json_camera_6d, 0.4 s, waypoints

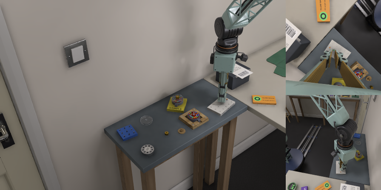R 353 5 1531, 6 80 60, -32 58 -75, 12. Camera 990, -7 -80 -60
{"arm": {"position": [0.353, 0.005, 1.531], "rotation": [0.945, 0.144, -0.294, -0.321, 0.584, -0.745], "gripper": 0.012}}

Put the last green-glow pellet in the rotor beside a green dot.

{"arm": {"position": [0.353, 0.011, 1.535], "rotation": [0.945, 0.144, -0.294, -0.321, 0.585, -0.745], "gripper": 0.012}}
